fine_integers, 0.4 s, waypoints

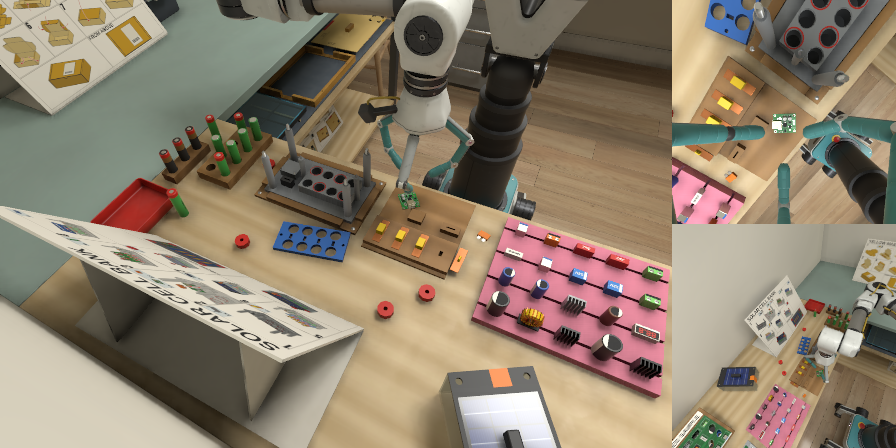R 454 -81 868, 0 0 -100, -100 -8 0, 50, tips 0 -32 171, 27 16 172, -27 16 172. Base. Camera 939 54 1409, -52 -32 -79, -45 89 -7
45363,-8060,86826,23099,-21274,-73,5045,0,-3186,17141,2735,1571,17152,-2733,1563,17154,0,0,0

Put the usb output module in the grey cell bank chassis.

45320,-8200,80276,23376,-20969,-93,5018,0,-3141,17148,2759,1557,17147,-2749,1562,17148,5,-7,-1
